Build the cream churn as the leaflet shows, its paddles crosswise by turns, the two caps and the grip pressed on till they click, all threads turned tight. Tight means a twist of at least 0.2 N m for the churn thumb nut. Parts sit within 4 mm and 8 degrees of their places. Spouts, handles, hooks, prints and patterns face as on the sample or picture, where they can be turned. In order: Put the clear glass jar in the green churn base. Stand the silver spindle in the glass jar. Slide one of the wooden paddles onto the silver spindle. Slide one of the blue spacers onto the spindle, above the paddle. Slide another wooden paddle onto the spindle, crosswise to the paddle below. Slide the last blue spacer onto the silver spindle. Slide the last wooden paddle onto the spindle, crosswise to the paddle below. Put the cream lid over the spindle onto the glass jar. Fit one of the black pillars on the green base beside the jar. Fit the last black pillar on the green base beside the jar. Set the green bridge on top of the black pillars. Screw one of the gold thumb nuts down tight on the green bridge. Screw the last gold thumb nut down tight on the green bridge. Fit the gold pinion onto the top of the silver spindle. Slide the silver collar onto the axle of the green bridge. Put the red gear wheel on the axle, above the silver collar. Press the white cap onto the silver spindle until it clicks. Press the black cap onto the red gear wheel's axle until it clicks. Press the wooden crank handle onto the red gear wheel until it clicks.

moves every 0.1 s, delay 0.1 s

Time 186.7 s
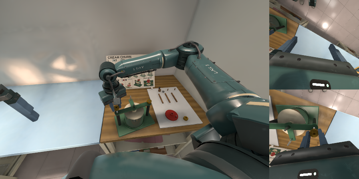C541 R477597325501600500418501442027e550532336 L421555279500600501409501458110e373521224

R501508499
R500510500
R500510500
hold
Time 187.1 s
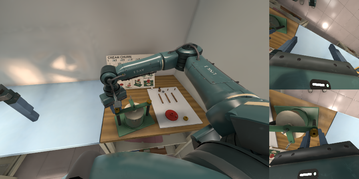C541 R478600324501600500418500442027e550534336 L421555279500600501409501458110e373521224

R500502501
hold
hold
R500501501500522500500
R501501501501545500500
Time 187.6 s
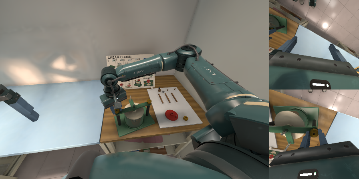C541 R478601324501600500418500442027e550535336 L421555279500600501409501458110e373521224

R500501501501556500500e500497500
R500501501500557500500
R500501501500557500500
R500501501500557499500e500498500
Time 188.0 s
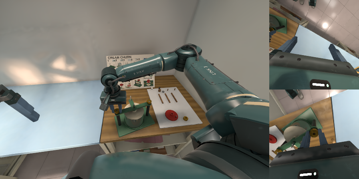C541 R478602324500600500400500508027e550535336 L421556279500600501409501458110e372521224

R500501501500556499500
R500501501501556499500
R500501501500556499500e499497500
R500501501500557499500
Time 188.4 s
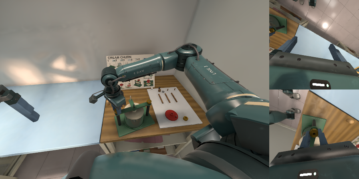C541 R478601324500600500437500577027e550534336 L421556279500600501409501458110e372521224

R500501501500556500500
R500501501500556500500e498496499
R500501501501556499500
R500501502501557499500
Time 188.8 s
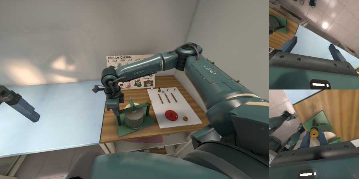C541 R478602324500600500502500600027e550533336 L421556279500600501409501458110e372522224

R500501502500557500500
R500501502501557500500
R500501502501557499500e497494499
R500501502500556499500
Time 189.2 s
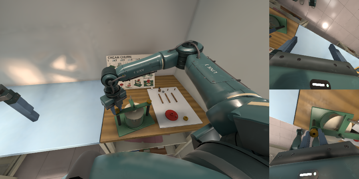C541 R478601324500600500580500560027e550532336 L421556279500600501409501458110e373521224

R500501502501556499500
R500500502501556499500
R500500502501557499500
R501500502501556499500
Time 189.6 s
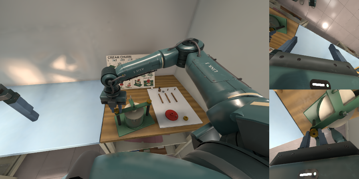C541 R478601324500600500599500485027e549530336 L421555279500600501409501458110e373521224

R501500502500556499500e497494499
R501500502500553499500
R501500502500534499500
R501500502500514499500
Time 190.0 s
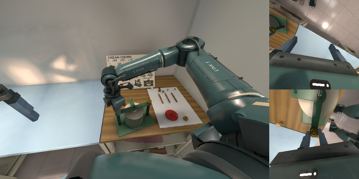C541 R478601324500600500559500419027e549528336 L421556279500600501409501458110e373521224

hold
hold
R501500502500499499510
R501500502500499499509
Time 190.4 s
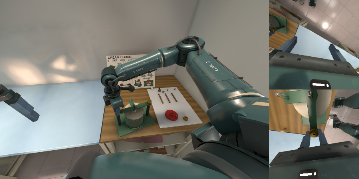C541 R478601324500600500548500412027e549528336 L421556279500600501409501458110e373521224

hold
hold
R500500499500496500500
R500500500500478500500
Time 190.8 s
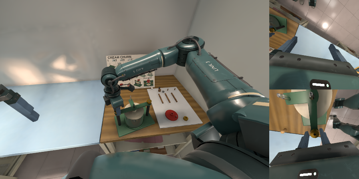C541 R478601324501600500549500413036e549528335 L421556279500600501409501458110e373521224

R500500500500457500500
R500500500500446500500
R500500500500444500500
R500500500500443500500
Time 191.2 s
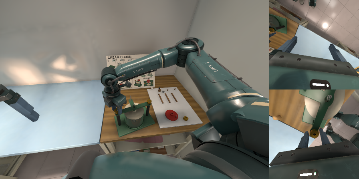C541 R478601324501600500585499447036e549529336 L421556279500600501409501458110e373521224

R500500500500443500500
R500500500500443500500e500500500
R500500500500444500500
R499500500500444500500
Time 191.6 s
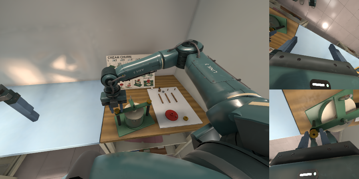C541 R478601324501600500597499525036e549531336 L421556279500600501409501458110e373521224

R500500499499443500500
R500500500499443500500
R500500500500443500500
R500500500500443500500
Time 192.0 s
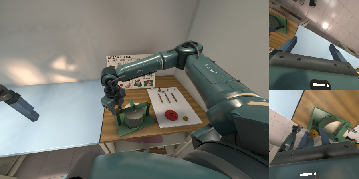C541 R478601324501600500549500587036e550532336 L421556279500600501409501458110e373521224

R500500500500443500500e500500500
R500500500500444500500
R500500500500444500500
R500501500499443500500
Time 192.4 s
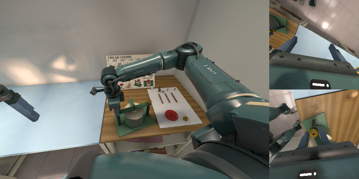C541 R478602324501600500481500598036e550533336 L421556279500600501409501458110e373521224

R500500500499443500500
R500500500500444500500
R500500500500444500500e500499500
R500500500500444500500
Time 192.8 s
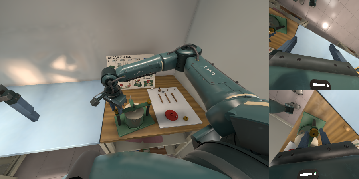C541 R478602324501600500411501545036e550534336 L421556279500600501409501458110e373521224

R500500500500443500500
R500500500500443500500
R500500500499443500500
R500500500499443500500
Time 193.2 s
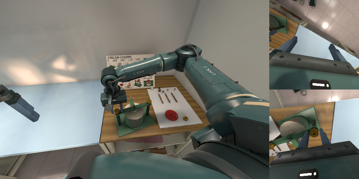C541 R478602324501600500406501467036e550535336 L421556279500600501409501458110e373521224

R500500500500444500500
R500500500500444500500e500499500
R500500500500447500500
R500500500500465500500
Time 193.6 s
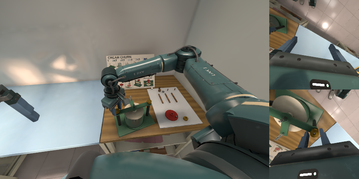C541 R478602324501600500449500414036e550536336 L421556279500600501409501458110e373521224

R500500500
R500500500500498500500
hold
R500500500500500500464
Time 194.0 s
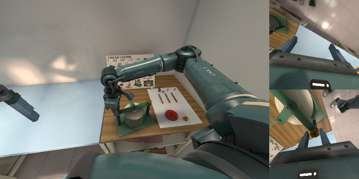C541 R478602324501600500488500401036e550536336 L421556279500600501409501458110e373521224

hold
hold
hold
hold
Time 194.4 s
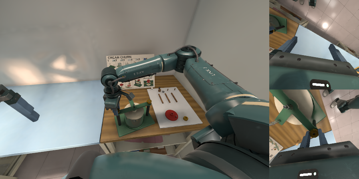C541 R478602324501600500488500401028e550536336 L421556279500600501409501458110e373521224

hold
R500501501501504500500
R500501501501523500500
R500501502500543500500
R500501502501554500500e500498500
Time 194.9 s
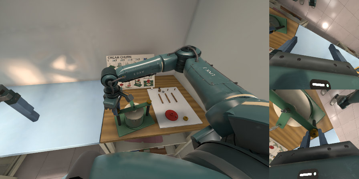C541 R478602324501600500476500403027e550536336 L421556279500600501409501458110e373521224

R500501502501557500500
R500501502500557500500
R500501502501557499500e500497500
R500501502501557499500
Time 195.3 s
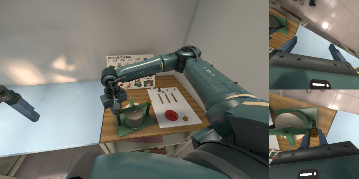C541 R478602324500600500410500456027e550536336 L421556279500600501409501458110e372521224

R500501502500557500500
R500500502501558499500e500496500
R500500502501557499500
R500500501500557500500
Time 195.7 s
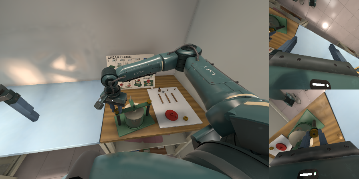C541 R478602324500600500406500535027e550535336 L421556279500600501409501458110e373521224

R500500502500557500500e500497500
R500500502500557499500
R500500502500557499500
R500500502500557499500
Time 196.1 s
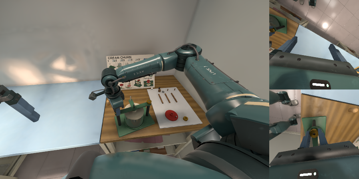C541 R478602324500600500451500587027e550534336 L421556279500600501409501458110e372522224

R500500501500557499500e498494499
R500500501500557499500
R500500501501558500500
R500500502501558500500
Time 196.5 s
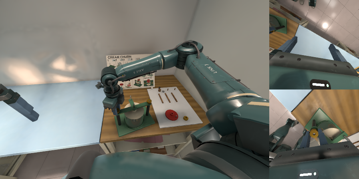C541 R478601324500600500529500596027e550532336 L421555279500600501409501458110e373521224

R500500502500557500500
R500500502501556499500
R500500502501557499500e499496500
R500500501501557500500
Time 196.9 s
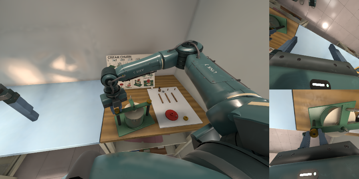C541 R478601324500600500594500535027e549532336 L421555279500600501409501458110e373521224

R500500501501557499500
R500500502500556499500e498494499
R500500502500556499500
R500500502501557499500
